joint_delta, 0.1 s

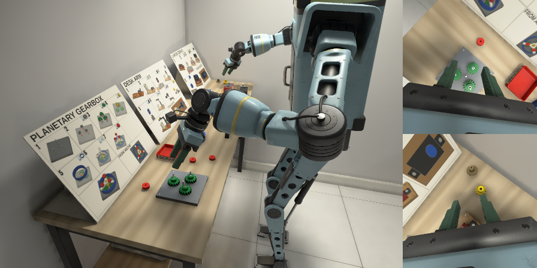R joints 30 73 -39 86 -133 54 59, 452 -625 94, 42 -33 -85, -63 -78 -1, 42. L joints 9 65 -14 115 -142 76 60, 409 477 123, 42 24 -87, 48 -88 -1, 50. Torso joints 518. Base. Camera 158 1071 576, 23 -84 -49, -96 -27 0

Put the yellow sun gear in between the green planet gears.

R515476504426499491481500
